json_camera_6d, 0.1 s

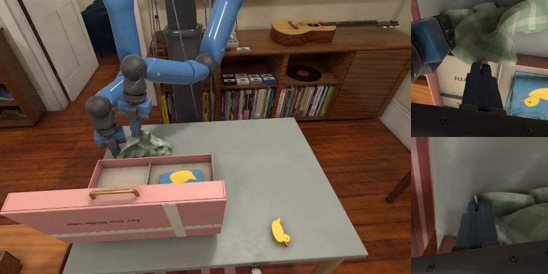R -334 70 892, 2 74 68, 93 -25 25, 2. L -236 -13 795, -14 82 56, 99 15 3, 1. Base. Camera 662, -2 -74 -68
{"right": {"position": [-0.334, 0.070, 0.892], "rotation": [-0.357, -0.628, 0.692, 0.934, -0.253, 0.252], "gripper": 0.002}, "left": {"position": [-0.236, -0.013, 0.795], "rotation": [0.055, -0.554, 0.831, 0.988, 0.149, 0.034], "gripper": 0.001}, "base": [0.000, 0.000, 0.000]}

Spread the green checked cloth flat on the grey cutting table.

{"right": {"position": [-0.332, 0.072, 0.895], "rotation": [-0.358, -0.628, 0.691, 0.933, -0.255, 0.252], "gripper": 0.000}, "left": {"position": [-0.236, -0.013, 0.794], "rotation": [0.055, -0.555, 0.830, 0.988, 0.150, 0.035], "gripper": 0.000}, "base": [0.000, 0.000, 0.000]}
